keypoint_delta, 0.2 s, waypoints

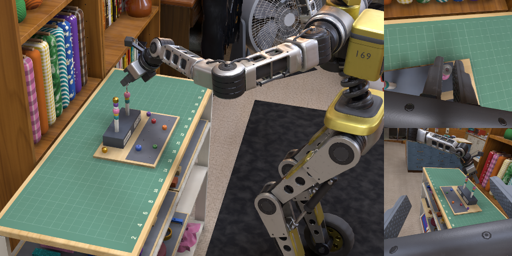R 285 744 2000, -58 9 -81, -76 -41 50, 110. L -175 948 1717, -55 74 37, 56 0 83, 14. Camera 1864, 2 55 84, 100 -4 0

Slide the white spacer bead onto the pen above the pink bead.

R500500500 L500520500497499497502500504
